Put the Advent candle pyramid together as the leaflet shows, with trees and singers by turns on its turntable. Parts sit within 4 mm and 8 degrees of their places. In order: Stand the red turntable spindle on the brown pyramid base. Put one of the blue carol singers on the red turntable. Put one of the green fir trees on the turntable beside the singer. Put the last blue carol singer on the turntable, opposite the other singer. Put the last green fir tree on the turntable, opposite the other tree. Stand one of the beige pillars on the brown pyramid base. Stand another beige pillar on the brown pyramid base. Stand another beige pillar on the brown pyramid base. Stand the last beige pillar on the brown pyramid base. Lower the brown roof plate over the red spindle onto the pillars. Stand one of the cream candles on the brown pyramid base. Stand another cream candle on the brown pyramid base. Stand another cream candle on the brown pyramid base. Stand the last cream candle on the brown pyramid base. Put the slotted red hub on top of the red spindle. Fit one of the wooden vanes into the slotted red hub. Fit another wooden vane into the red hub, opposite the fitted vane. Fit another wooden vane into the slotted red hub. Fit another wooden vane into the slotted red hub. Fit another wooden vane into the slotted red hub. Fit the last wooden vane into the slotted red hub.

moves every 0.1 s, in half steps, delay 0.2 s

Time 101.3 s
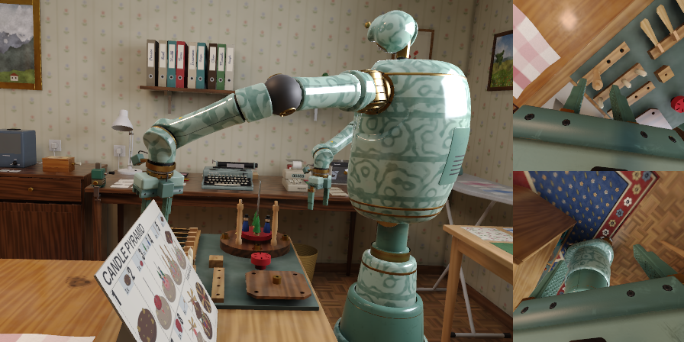C509 R570602682500600500562500578110e621510716 L442577505488598513575500566040e511495500

L494544499
L495536497
L496522500
L496510500500498500470
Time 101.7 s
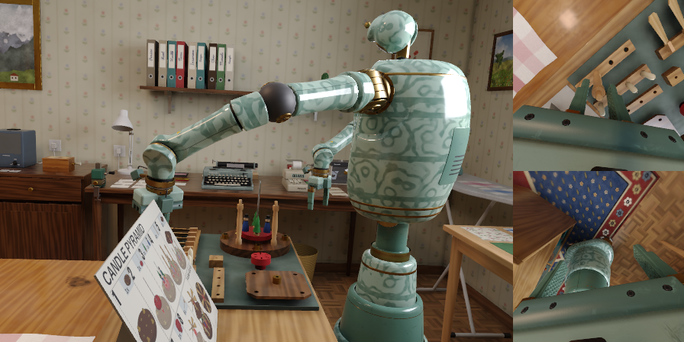C509 R570602682500600500562500578110e621510716 L442586505488598513575500566030e509499504

hold
hold
hold
L496500500
L496488500
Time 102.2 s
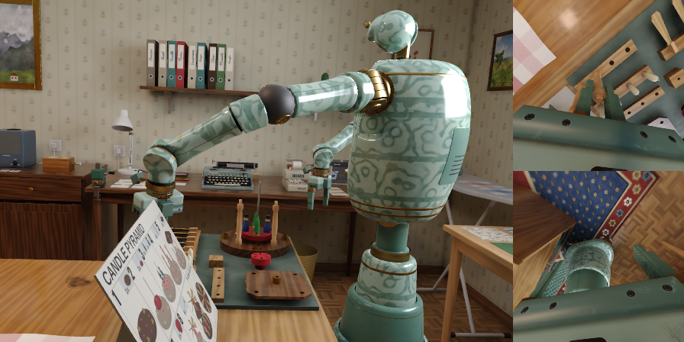C509 R570602683500600500562500578110e621510716 L442587505488598513575500566019e509499504

L496476500
L496474500
L497476501
L499476506
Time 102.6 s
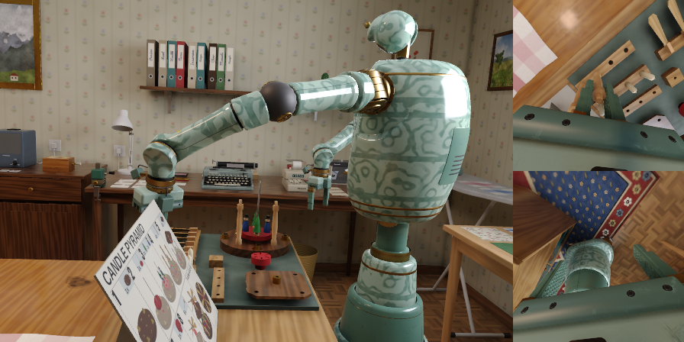C509 R570602682500600500562500578110e621510716 L442582505488598513575500566019e510497502

L501472516
L508462539
L519454564
L528456588
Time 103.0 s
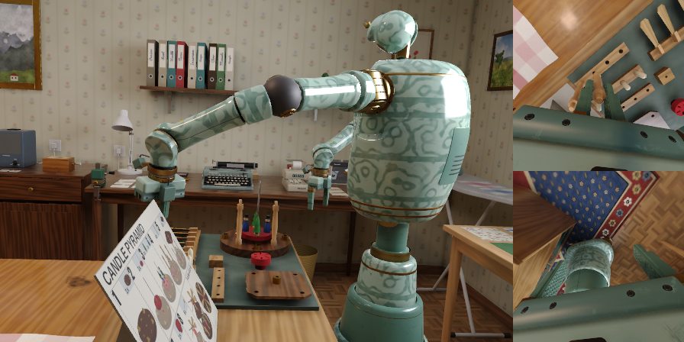C509 R570602682500600500562500578110e621510716 L443575509488598513575500566019e513493498

L531464605
L532470612501496498500
L530476615501492498500
L531482618501490498500
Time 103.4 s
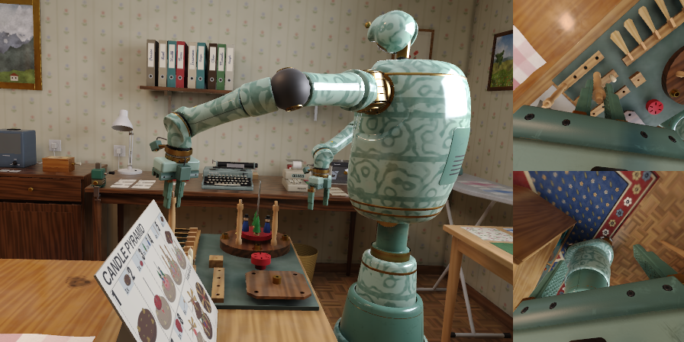C509 R570602682500600500562500578110e621510716 L451566529487598513574501567019e516490495

L533490619500490500500
L535500615500490500500e486496511
L539508615501490498500e483494518
L546516611501488498500
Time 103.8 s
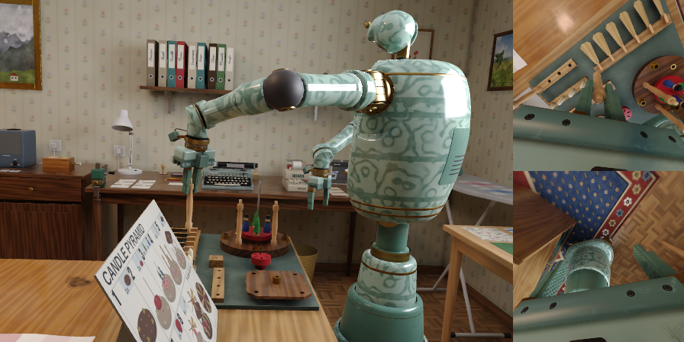C509 R570602682500600500562500578110e621510716 L459563554486598511569501573019e511491500

L552524608501488498500
L553528606500488500500
L556530603500490500500
L559532602501490498500
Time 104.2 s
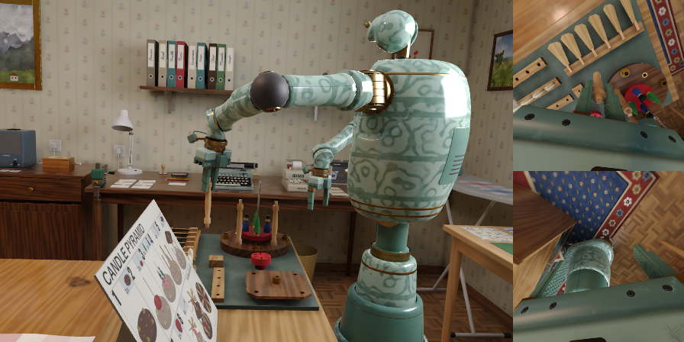C509 R570602682500600500562500578110e621510716 L470567577486598510562501578019e504493511

L557532601503490499500e475506554
L554534593500492500500e478508558
L549532584500494500500e483514560
L537528563
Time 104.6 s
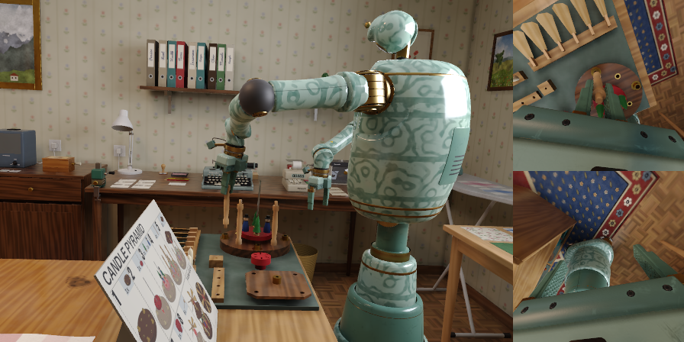C509 R570602683500600500562500578110e621510716 L483573598485598510556500583019e497497527

L523522541
L510514520
hold
hold
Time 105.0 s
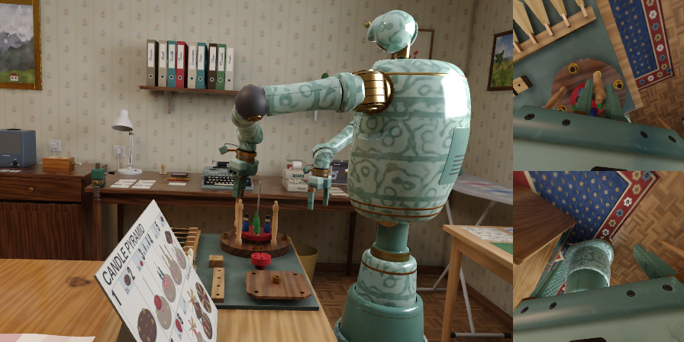C509 R570602683500600500562500578110e621510716 L489577607485598509555500583019e495500537

hold
L497506501
L497510501
L499514502
L499514502
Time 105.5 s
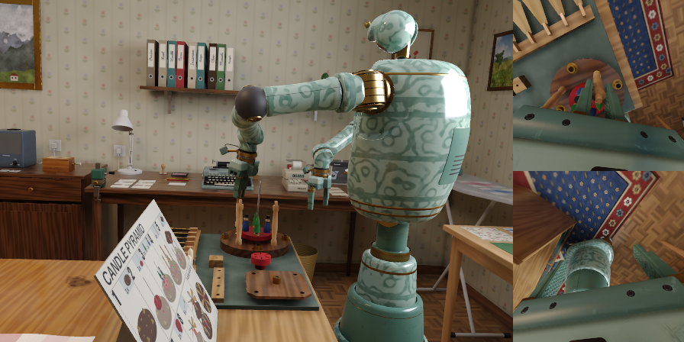C509 R570602683500600500562500578110e621510716 L489578607485598510555500583019e495500537

L497512501
L497512501
L497512503
L497512503
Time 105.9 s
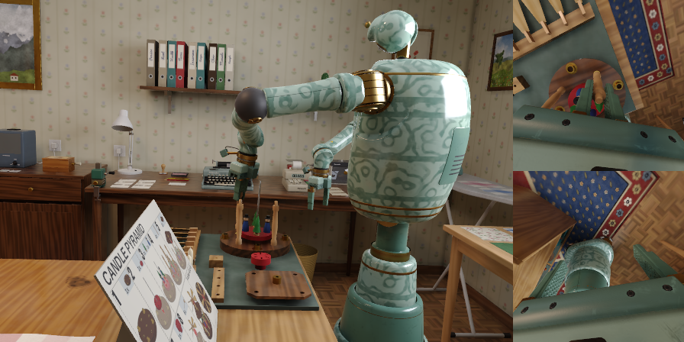C509 R570602683500600500562500578110e621510716 L490580607485598510555500583019e495501537

L497512503
L497514501
L497514501
L497512501
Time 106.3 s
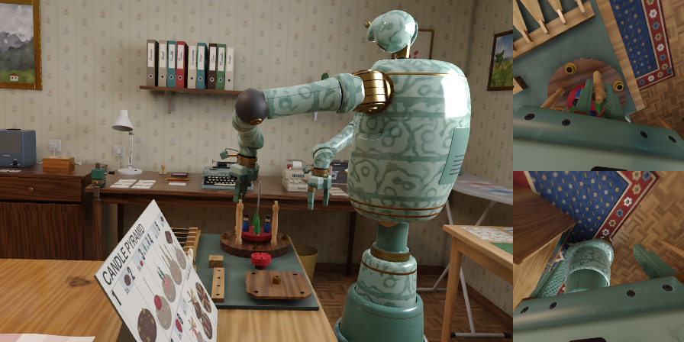C509 R570602683500600500562500578110e621510716 L490582608485598510555500583019e495502537

L495512502
L495512502
L497512503
L497510501
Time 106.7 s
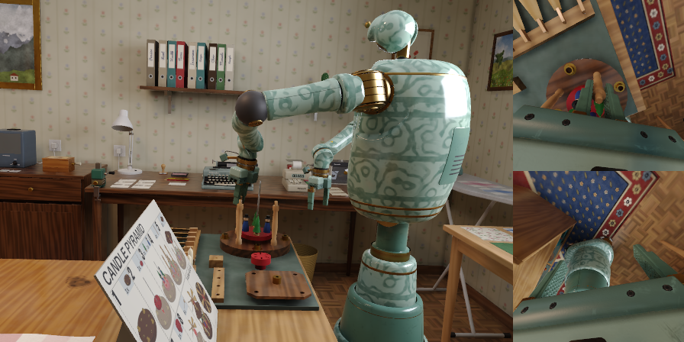C509 R570602683500600500562500578110e621510716 L489584607486598510555500583019e496503538

hold
L497510501500500500500
hold
hold
